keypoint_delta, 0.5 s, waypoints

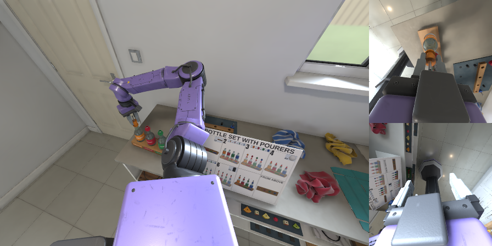R 438 271 -115, 0 100 0, 9 0 -100, 94. L -289 498 503, 0 100 0, 70 0 71, 26. Base. Head 85 46. Camera 704, 0 72 70, 100 0 0

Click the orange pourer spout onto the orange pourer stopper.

R500500501 L499496500482500482518500519 B500500500 E499500
